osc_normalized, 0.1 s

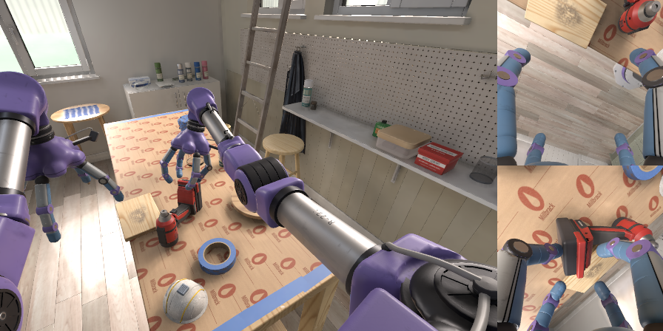R 771 -307 1052, -5 39 -92, 14 91 38, 79, tips 0 -49 179, 49 0 179, 0 49 178, -49 0 178. L 738 6 1139, 0 0 -100, -42 -91 0, 195, tips 0 110 179, 110 0 179, 0 -110 179, -110 0 179. Camera 90 -56 1551, 66 -52 -54, -62 -78 0

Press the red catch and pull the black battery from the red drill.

[0.000, -0.003, -0.001, 0.000, 0.000, 0.000, 0.22, 0.000, 0.009, -0.004, 0.000, 0.000, 0.000, 0.000, 0.000, 0.000, 0.000, 0.000, 0.000, 0.000, 0.000, 0.000, 0.000, 0.000, 0.000, -1.00, 0.000, 0.000, 0.000, 0.000, 0.000, 0.000, 0.000, 0.000, 0.000, 0.000, 0.000, 0.000]
